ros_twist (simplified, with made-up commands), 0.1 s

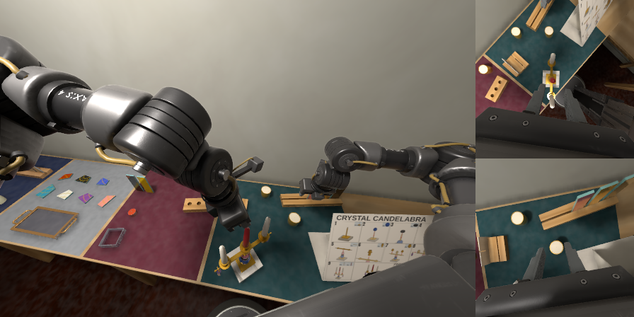R 435 -402 1055, 32 -11 -94, -34 -94 0, 38. L 317 -80 1244, 4 -34 -94, -100 -9 -1, 36. Base. Camera 129 -20 1618, 71 -18 -68, -25 -97 0

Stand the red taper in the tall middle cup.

right_twist: {linear: {x: 0.000, y: 0.000, z: 0.000}, angular: {x: 0.00, y: 0.00, z: 0.00}}
right_gripper: {position: 0.038}
left_twist: {linear: {x: 0.000, y: 0.000, z: 0.000}, angular: {x: 0.00, y: 0.00, z: 0.00}}
left_gripper: {position: 0.036}
cmd_vel: {linear: {x: 0.000, y: 0.000}, angular: {z: 0.00}}
